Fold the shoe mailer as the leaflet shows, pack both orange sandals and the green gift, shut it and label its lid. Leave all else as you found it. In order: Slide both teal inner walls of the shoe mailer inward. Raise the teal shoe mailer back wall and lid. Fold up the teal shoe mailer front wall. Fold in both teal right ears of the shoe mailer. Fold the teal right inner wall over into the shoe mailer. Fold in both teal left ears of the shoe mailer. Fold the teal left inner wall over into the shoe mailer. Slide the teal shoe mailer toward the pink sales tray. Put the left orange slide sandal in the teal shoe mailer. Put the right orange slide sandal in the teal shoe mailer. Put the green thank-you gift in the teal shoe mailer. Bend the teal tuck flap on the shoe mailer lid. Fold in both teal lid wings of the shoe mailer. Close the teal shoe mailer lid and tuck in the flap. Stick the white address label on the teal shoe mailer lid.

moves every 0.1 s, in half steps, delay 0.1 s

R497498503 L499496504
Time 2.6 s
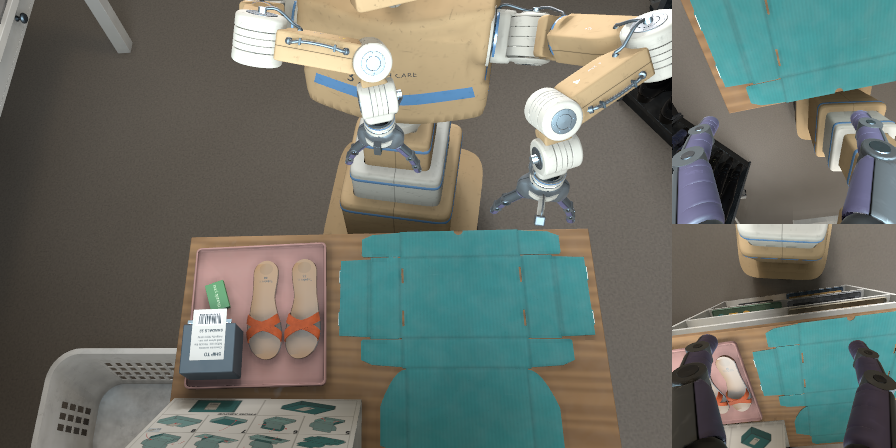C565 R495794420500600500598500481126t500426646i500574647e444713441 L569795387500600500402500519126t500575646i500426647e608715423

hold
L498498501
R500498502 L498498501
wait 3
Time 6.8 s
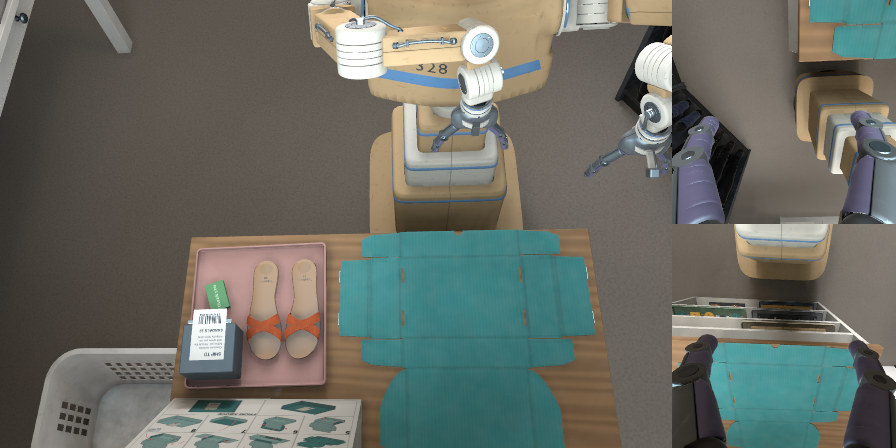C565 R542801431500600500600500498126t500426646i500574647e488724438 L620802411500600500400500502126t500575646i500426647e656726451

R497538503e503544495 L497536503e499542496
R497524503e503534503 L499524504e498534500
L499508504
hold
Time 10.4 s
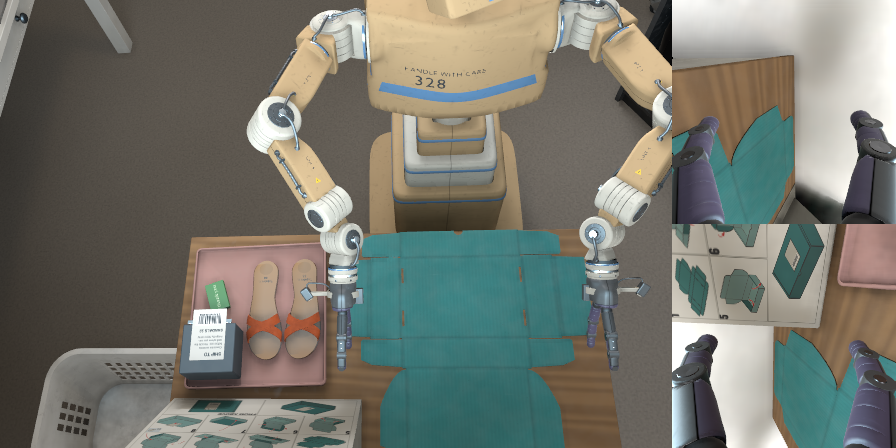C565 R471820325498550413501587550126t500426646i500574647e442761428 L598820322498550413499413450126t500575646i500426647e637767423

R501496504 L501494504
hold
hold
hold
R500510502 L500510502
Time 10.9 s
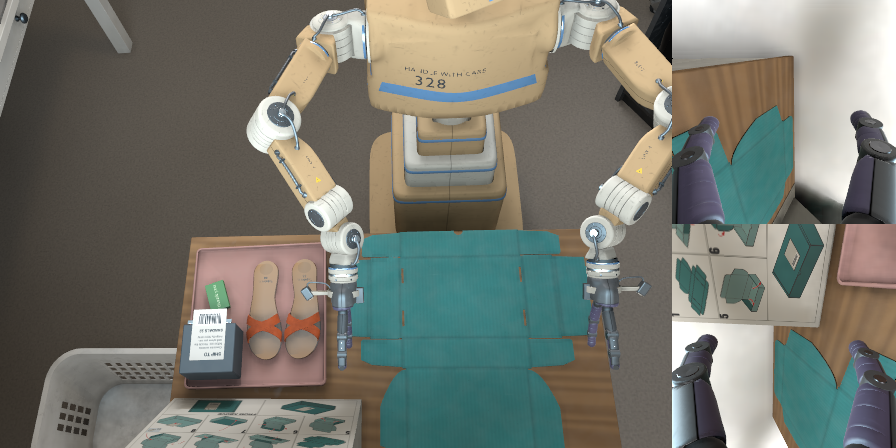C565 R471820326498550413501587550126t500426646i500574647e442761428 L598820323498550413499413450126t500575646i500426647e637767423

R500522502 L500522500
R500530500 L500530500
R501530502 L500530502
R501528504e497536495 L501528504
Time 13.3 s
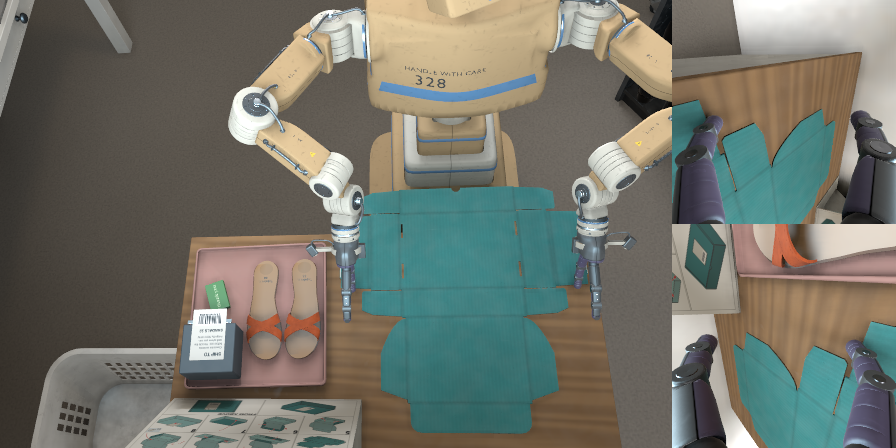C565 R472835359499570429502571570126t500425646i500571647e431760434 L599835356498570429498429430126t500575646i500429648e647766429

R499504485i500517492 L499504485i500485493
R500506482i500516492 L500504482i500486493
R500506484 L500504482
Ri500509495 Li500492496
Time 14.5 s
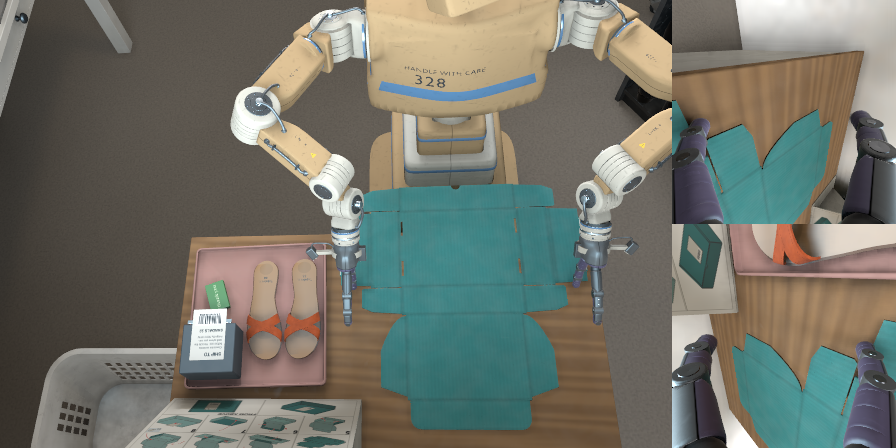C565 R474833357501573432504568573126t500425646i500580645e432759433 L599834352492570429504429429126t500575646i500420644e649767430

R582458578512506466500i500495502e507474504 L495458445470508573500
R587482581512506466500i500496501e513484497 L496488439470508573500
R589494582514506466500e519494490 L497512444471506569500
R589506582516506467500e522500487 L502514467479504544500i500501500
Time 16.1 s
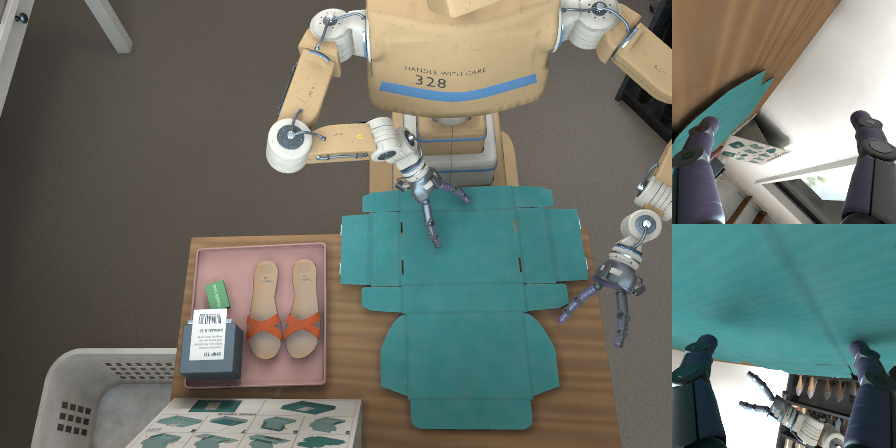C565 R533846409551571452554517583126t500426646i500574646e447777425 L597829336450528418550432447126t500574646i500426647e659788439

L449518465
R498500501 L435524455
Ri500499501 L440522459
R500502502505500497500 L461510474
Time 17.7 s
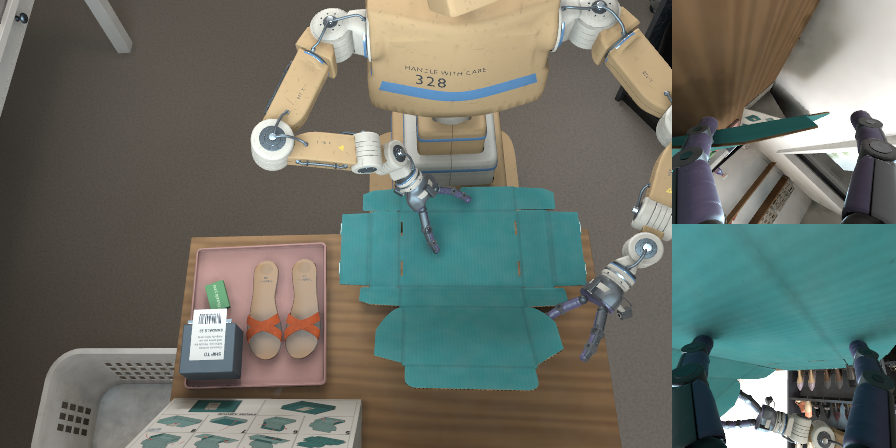C565 R533847408560571463555498584126t500422645i500574647e436782429 L581822330430526433536431437126t500575646i500425646e648785430

Rt500509504 L490458592547524501500
Rt500510504 L486486600560514492500
L481510602562508480500
Rt500510504 L483516578549504477500i500496499
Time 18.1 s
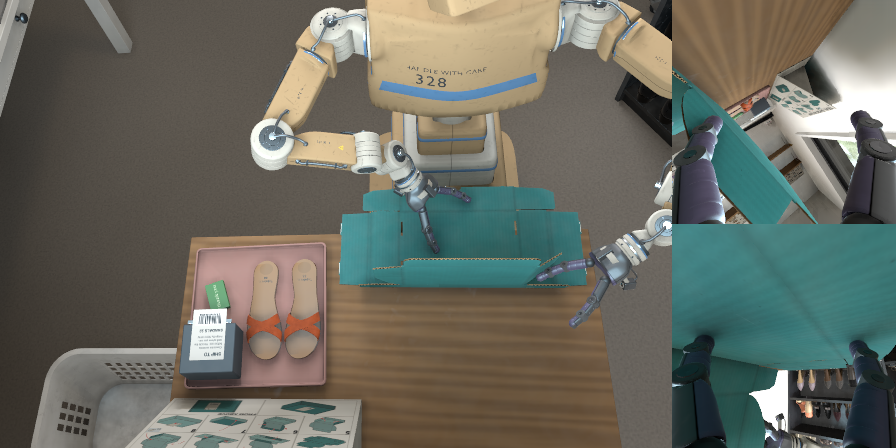C565 R532847408560571462555498584126t500423645i500574647e436782429 L579811351418540459520454414126t500575646i500430648e656772434

Rt500511504 L488510542529500484500i500494498
L501494471486500507500
Rt500511503 L514480411447498524500i500494497
Rt500511503 L519494387433492521500i500495498
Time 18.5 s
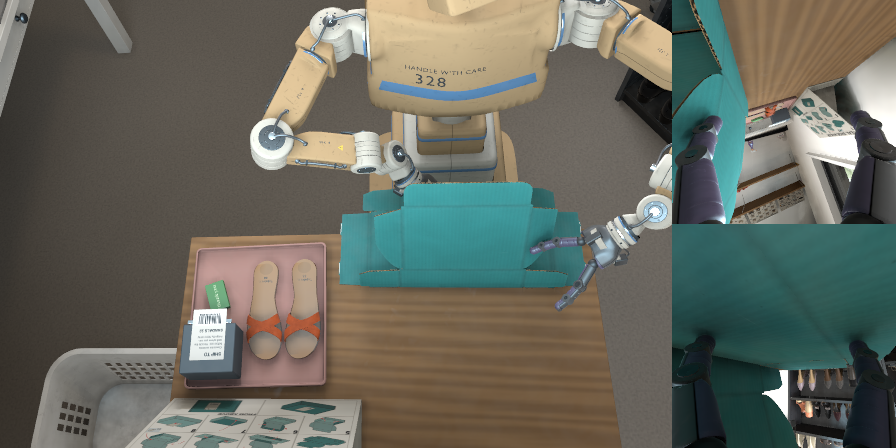C565 R532847408560571462555498584126t500424646i500574647e436782429 L576813358420551468517467407126t500574646i500428648e655768434

L514518394438482509500i500495498
Rt500512504 L508548407455470499500
L508564426477462494500
Rt500512504 L506544458491472496500i500500499
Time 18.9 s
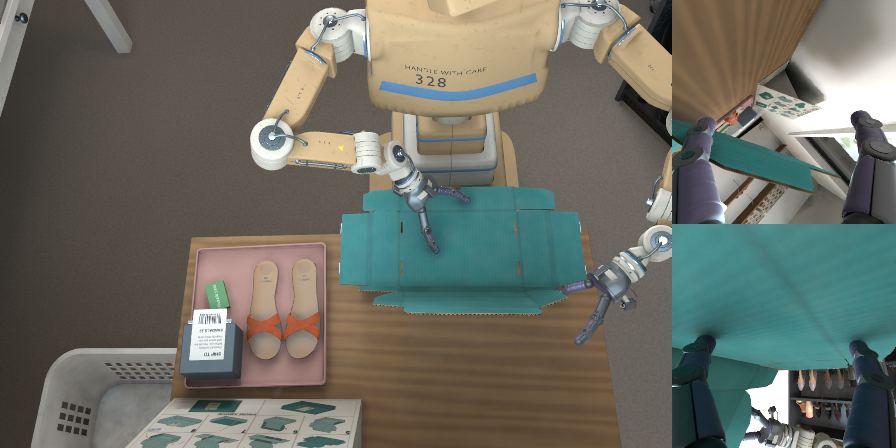C565 R532847408559571462555499583126t500424645i500574647e436782429 L580816335422527444528435430126t500575646i500423646e649782430

L503516486i500502500
Li500503501
Rt500513505
hold
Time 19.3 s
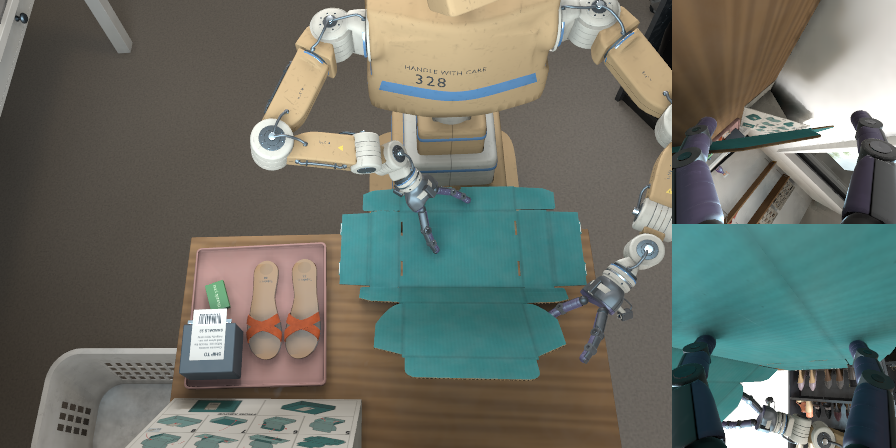C565 R532847408559571462555498583126t500424645i500574647e436782429 L581822329430526434535432436126t500575646i500424645e647786429

hold
L500500500
Rt500514504 L498500500
L498498500
hold
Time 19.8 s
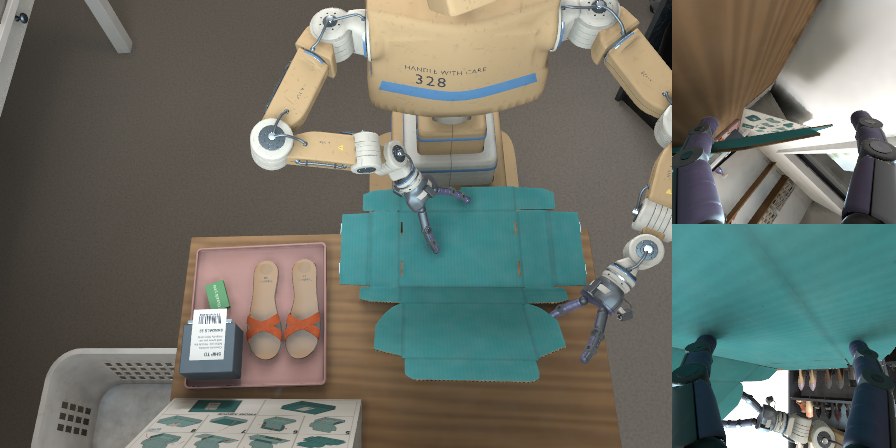C565 R532847408559571462555499583126t500425646i500574647e436782429 L581822329430526434535432436126t500575646i500426646e646787429

hold
hold
R488494507508500500500
R468472505503504503500
R430464501502506500500t500509503
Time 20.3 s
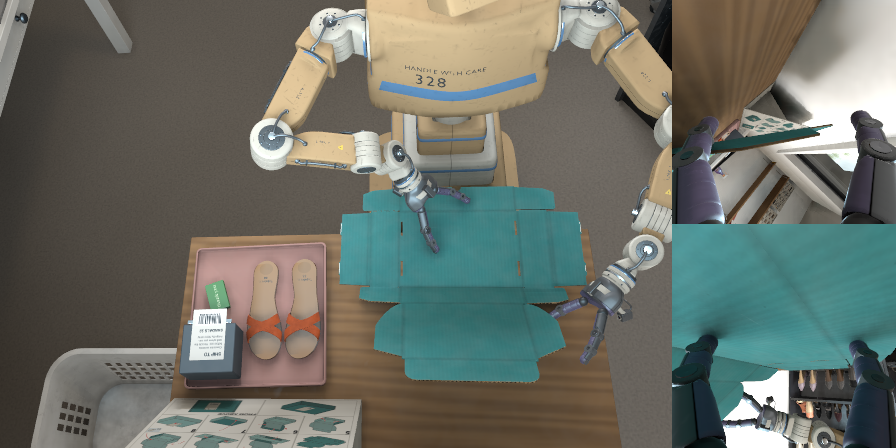C565 R531847408558572462555499583126t500429647i500574647e436781429 L581822329430526434535432436126t500575646i500426646e646787429

R391468498500506498500t500493498e396476571
R375476490500506498500t500489497
R372478477500506500500t500490497
R380486462500506500500t500495498
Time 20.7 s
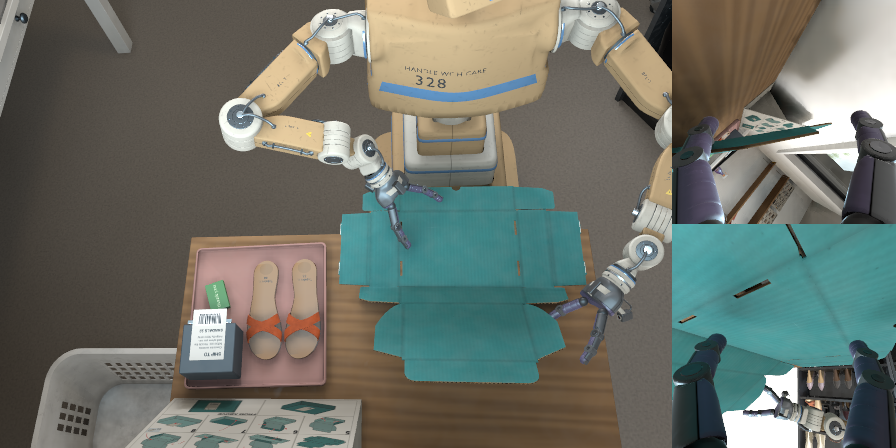C565 R511841407556572459559500581126t500431648i500574647e418775442 L581822329430526433535432436126t500575646i500426646e647787429

R387496450500508500500
R402520437500508500500t500499499
R424542432500506502500 L499494504500502502500
R457548457500504502500 L493474513500516502500
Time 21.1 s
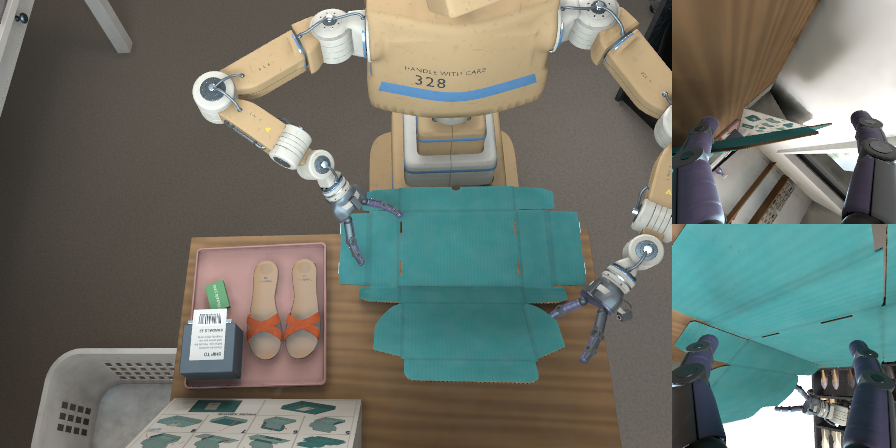C565 R487841396554572456563500578126t500426646i500574647e406776459 L581822329430526433535431436126t500575646i500426646e647787429

R485538486e507510489 L485450527501528502500
R500526500 L487440554516532504500
R501526504i500499500 L493448579532528504500
Rt500500501 L491472595550520496500i500501501e527430515
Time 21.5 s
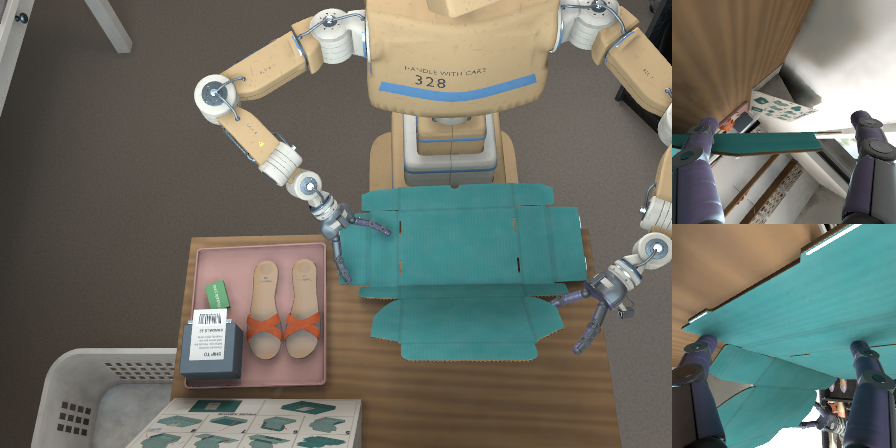C565 R482848390554571455564500577126t500426646i500575647e406778458 L578816333422526443528433431126t500575646i500426646e648782429

Ri500498500 L487496604566512483500
L478516608571502470500
L467530601570496459500i500497499
Ri500497501 L459556568556494456500
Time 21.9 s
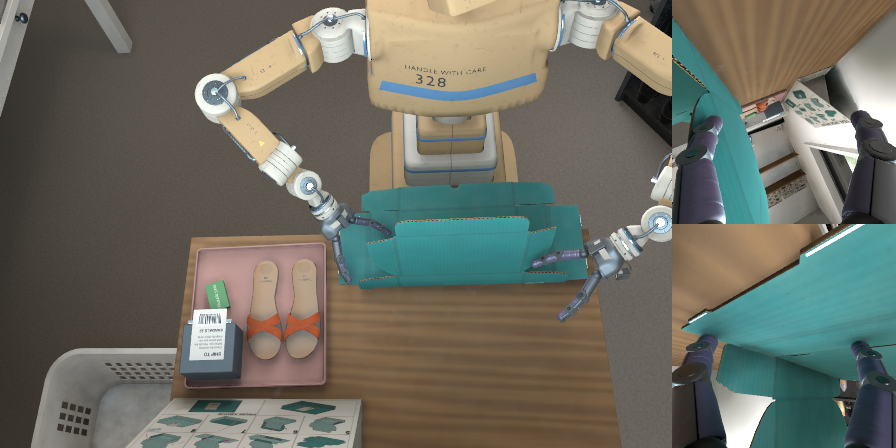C565 R482848390554570454564501577126t500426646i500575646e406779458 L576812353419547466516463409126t500575646i500429648e652767432

R501526506i500497502 L456580530543494457500i500494497
Ri500496502 L459588490526496463500i500494497
L466578463512498468500i500494497
L474566455506500475500
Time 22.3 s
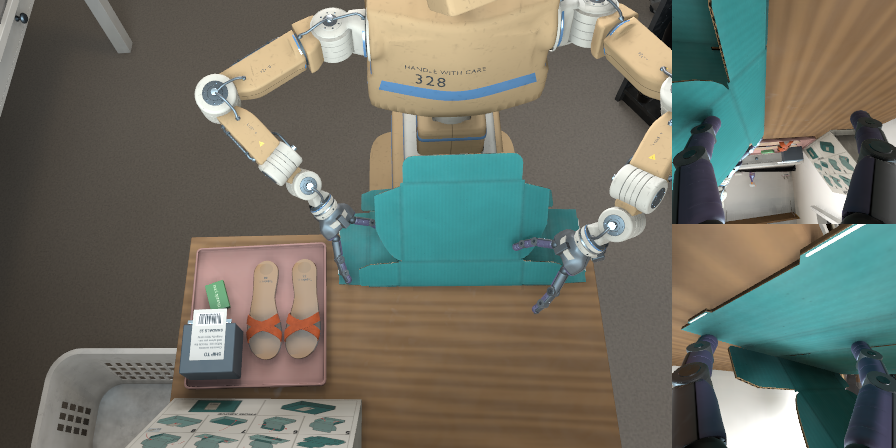C565 R482848390554570454564501577126t500426646i500576646e406779458 L568828364440579487515495401126t500574646i500427647e636761424

Ri500495503 L481554460502500482500
L489538485498500489500i500502501
L494532507i500511506
Rt500500499i500494502 L498528516i500517508
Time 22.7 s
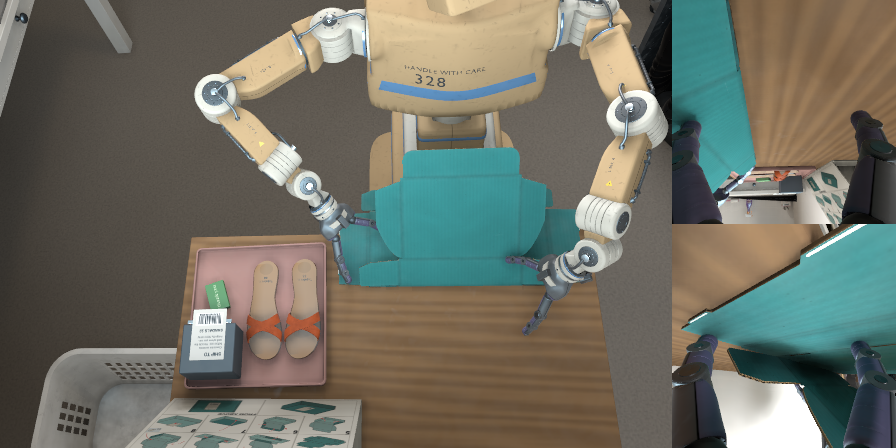C565 R482848390554570454564501577126t500426646i500576646e406779458 L565838357449586491514498401126t500575646i500412639e616765419

L498530516i500519509
L495530511i500520509
L494530507i500521509
Ri500493503 Li500521508
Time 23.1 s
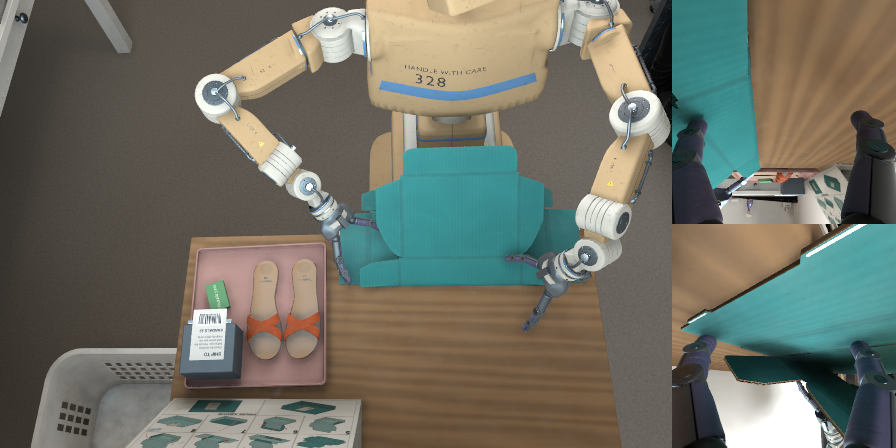C565 R482848390555570454564500577126t500425645i500575646e406779458 L565839359449586494514501401126t500575646i500417642e617765419

Rt500501501 Li500522508
Li500523508
Li500524509
Ri500493503 Li500525509
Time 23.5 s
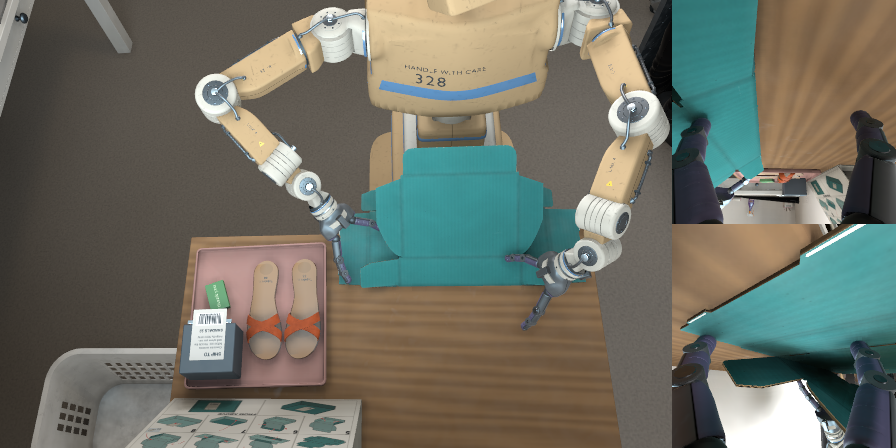C565 R482848390555570454564500577126t500425645i500575646e406779458 L565839360449586495513502401126t500574646i500419644e617766419

Rt500502501 Li500527509
Li500528509
Ri500492502 Li500529509
Rt500502501 Li500531509
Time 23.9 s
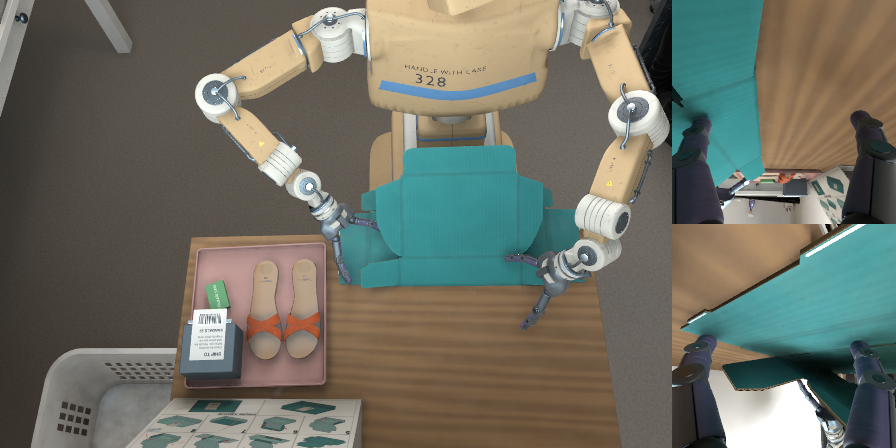C565 R482848390555570454564500577126t500425646i500575647e406779458 L565840361449586496513502401126t500574646i500420644e617766419

Li500532509
Ri500492503 Li500533509
Li500534509
Rt500503502i500491504 Li500535509
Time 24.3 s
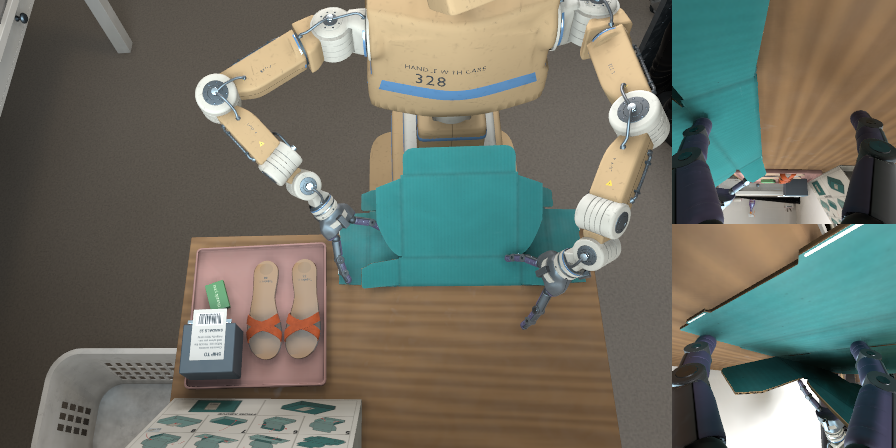C565 R482848390555570454564500577126t500424646i500575646e406779458 L565840361450586496512502401126t500574646i500420644e617766419

Li500536509
R501526504 Li500538509
Rt500503501 Li500539509
Li500540508
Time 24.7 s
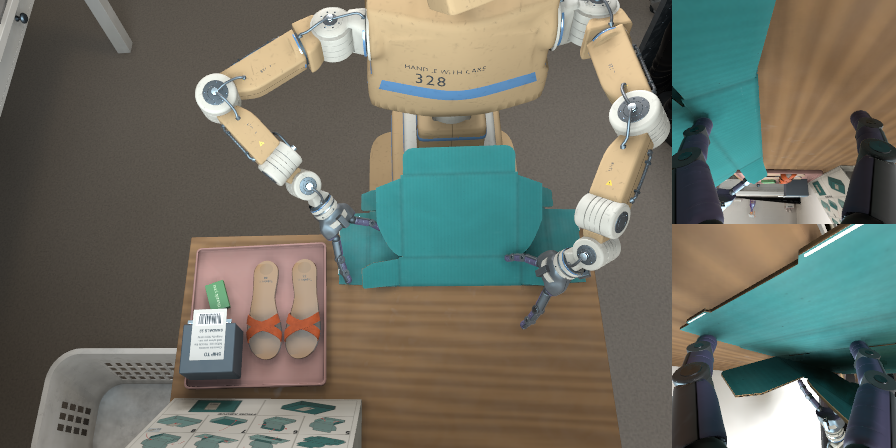C565 R482848390555570454564500577126t500425646i500575646e406779458 L565840361450586496512502401126t500574646i500421644e617766419

Li500541508
Li500541508
Rt500504501i500490504 Li500542508
Li500543508
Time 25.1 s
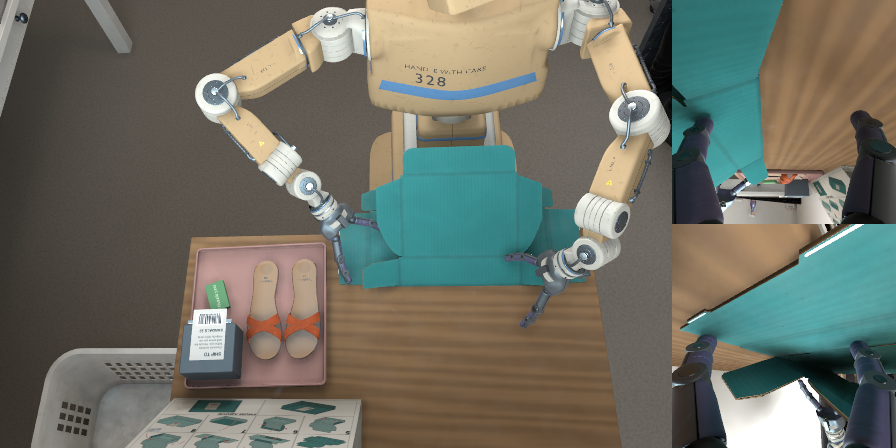C565 R482848390555570454564500577126t500425646i500575646e406779458 L565840362450586496512502401126t500574646i500422645e617766419

Li500544508
Li500545508
hold
Li500546508
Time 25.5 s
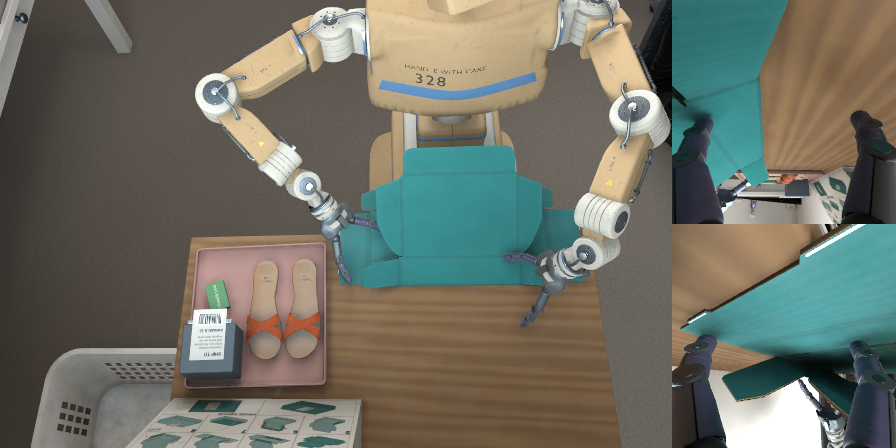C565 R482848390555570454564500577126t500425646i500575647e406779458 L565840362450586496512502401126t500574646i500422645e617766419

Ri500489503 Li500547508
Li500548508
Li500549508
Rt500505502 Li500550508
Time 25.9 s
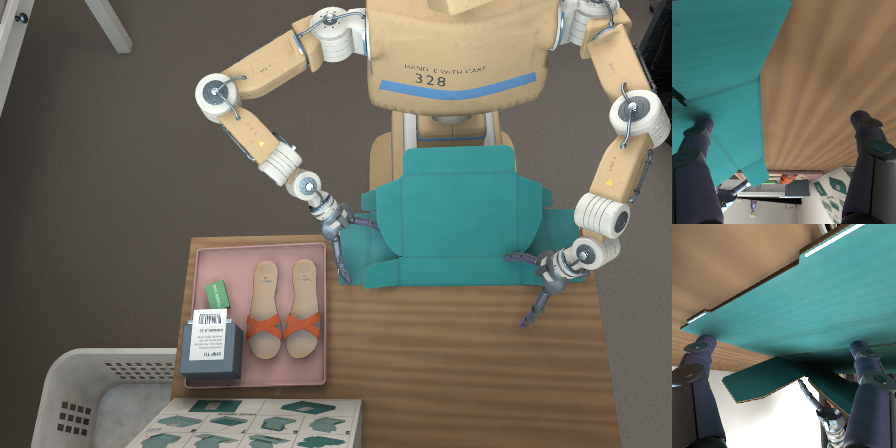C565 R482848390555570455564500577126t500425646i500575646e406779458 L565840362450586496512502401126t500574646i500422645e617766419

Rt500511501i500486501 L497512497t500492500i500523507
Rt500514501i500485501 L501478523486492499500t500488500i500509504
L508440543484492504500t500489500i500504502
Rt500516502i500480503 L521408540480496522500t500492500i500497499
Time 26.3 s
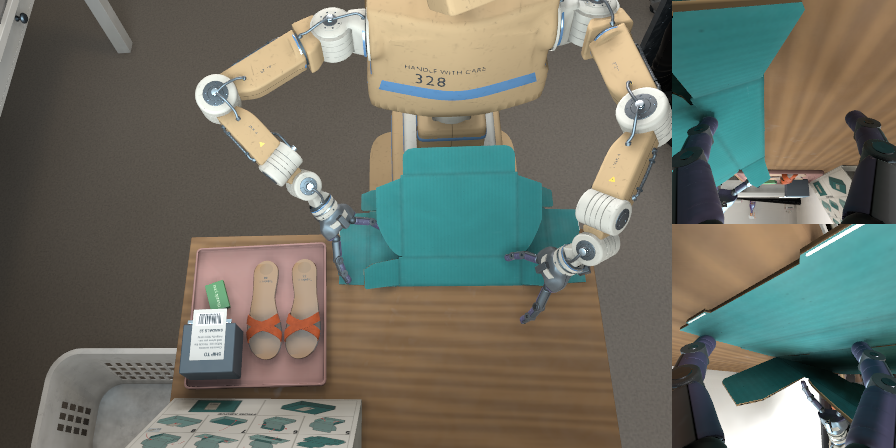C565 R482848390554570454564501577126t500425644i500576643e406779458 L565838364450587494513501401121t500567646i500430648e622763420

Rt500516502i500478504 L537398517474502539500t500494500
Rt500517503i500477505 L546410478463508549500i500496498
Ri500477505 L546430447453510550500t500496500
Rt500516503i500477505 L535454426446506542500t500495499e549554520
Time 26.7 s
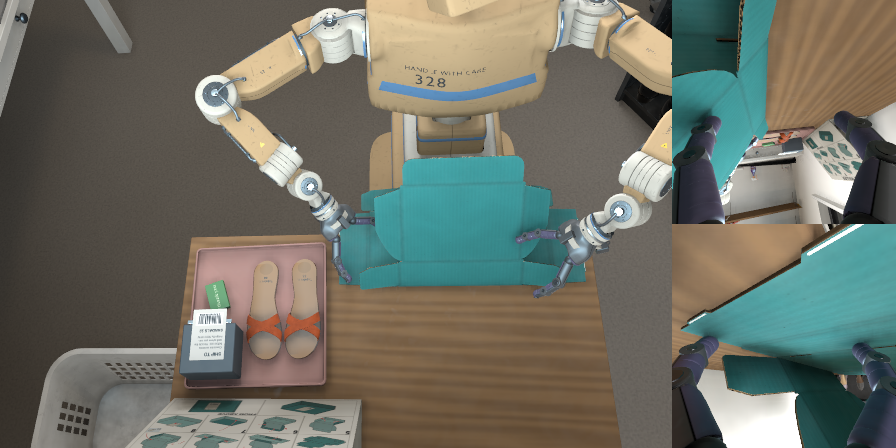C565 R482848390554570454565501576126t500429643i500574642e406779458 L571819366432570480514486402113t500558646i500428647e647761430

L526470418446502534500t500495500
Rt500516503i500477505 L518482426451500523500t500496500i500499500
L511492439459496515500
L503498453467494508500t500498500
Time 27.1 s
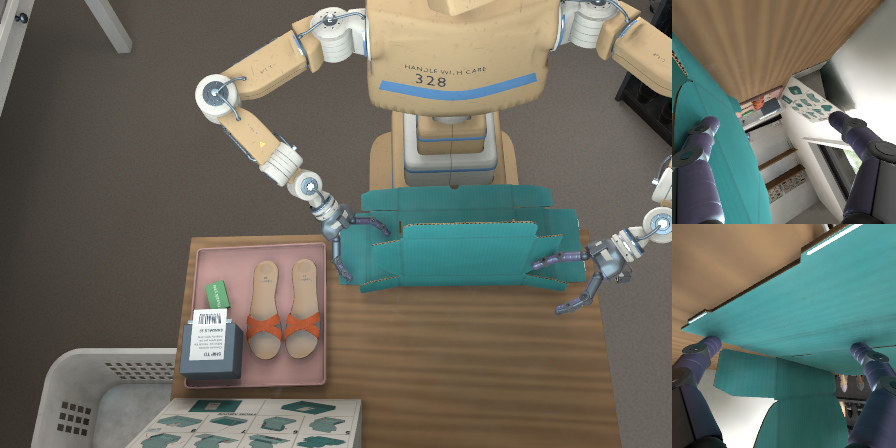C565 R482848390554570454565501576126t500431643i500573642e406779458 L577811350417541462518456412109t500552646i500426647e653771432

R502516509505500503500t500514503 L517502465476496504500
R510494511507498506500t500510504i500479506 L564502475487498503500t500508500i500504501
R522472512508496508500t500521505i500465505 L599502500499498498500t500501501i500515504
R539456508508496508500t500528502i500455499 L594506560510496486500t500502500i500507500
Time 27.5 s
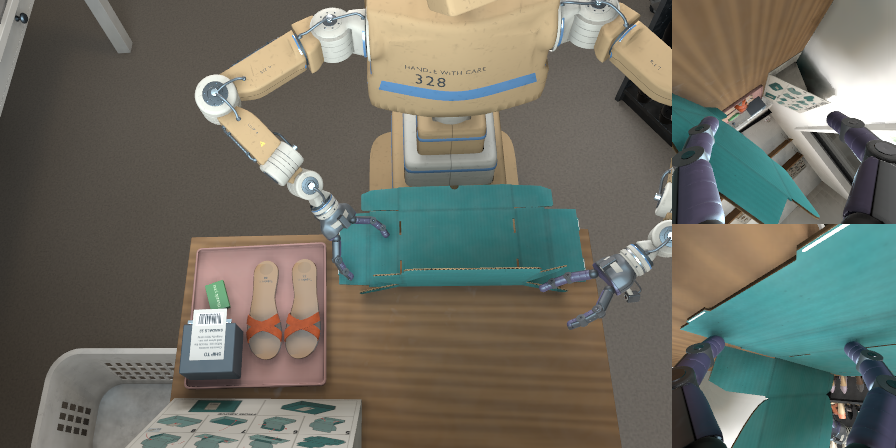C565 R482847390553572455564500577110t500436645i500563645e406778457 L583811341416531454522442421109t500552646i500427647e652777432

R550450504506496510500t500526499i500462495 L570510618519496474500t500494500i500509499
R557460504506496510500t500489498i500510499 L542514646522498468500t500496499i500505497
R543474500t500486499i500514494 L521512614518500476500i500508499
R519490498t500494499i500514494 L506508553511502488500t500498499i500510499
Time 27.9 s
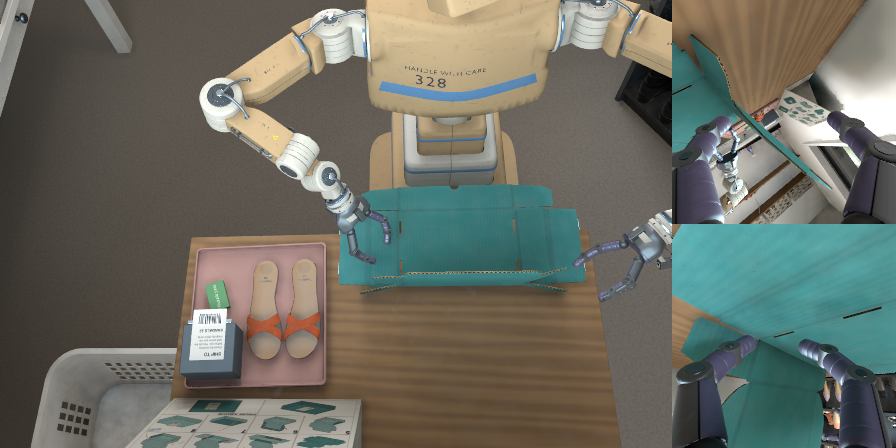C565 R492839391549578461562501579047t500461647i500524645e412771449 L598813361424547456516447417094t500550646i500440647e668769448

Rt500509495i500502493 Lt500496500i500512500
Rt500513491i500500496 Lt500495500i500512499
Rt500510498i500490496 Lt500495498i500512494
Rt500499501i500500499 L499496504500500500500t500495496i500511491
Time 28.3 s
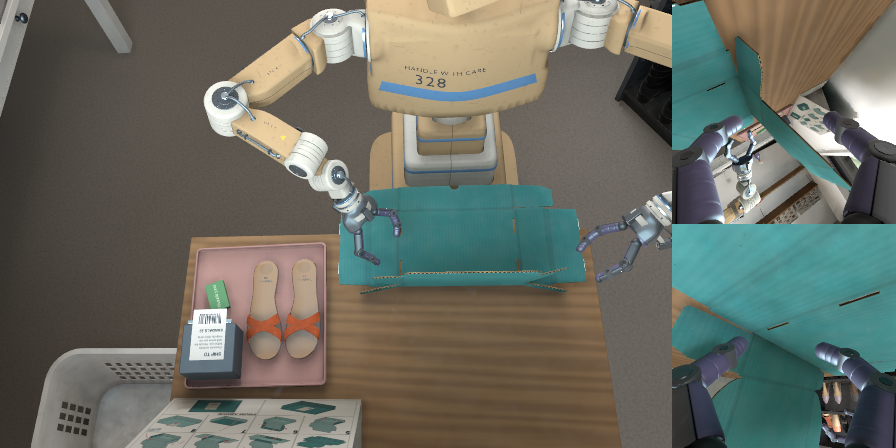C565 R494838391549578461562500579062t500459642i500537639e414770446 L599815367426553458513451414078t500546646i500452646e671768451

R501496502t500502497i500499500 L500498508t500495493i500506493
R506496501t500508497i500492498 L503500519503500497500t500494494i500502498
R516492500501498502500t500501496i500503500 L498506549507500489500t500490497i500511499
R538488497505496505500t500501499i500498499 L487512596513498479500t500501500i500500499
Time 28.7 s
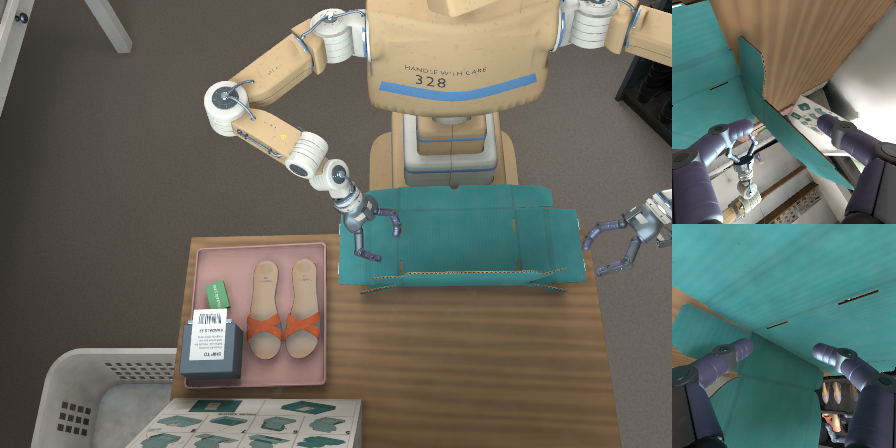C565 R494838391549578461562500579055t500462640i500534637e415770446 L600815368426553458513451414061t500540640i500463638e671768452

R557488495504496507500t500497498i500507501 L470520631521498472500t500500501i500501499
R565492495504496507500t500498498 L450524638524498469500t500495500i500508497
R563498495506496508500 L427528628525498467500t500500498i500497500e472456464
R564506493506496508500 L403530616525498465500i500495500e436434418
